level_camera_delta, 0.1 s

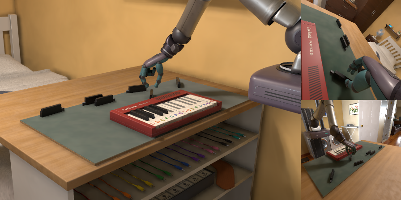R 19 426 1450, 0 100 0, -100 0 4, 22, tips 15 28 124, 24 65 125, 6 65 125, -10 40 66, -22 39 60. Base. Camera 496, 1 32 95, 100 -3 0

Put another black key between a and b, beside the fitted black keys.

R500517491501500500501t500501501i500500500m500501501r500500500l500500500
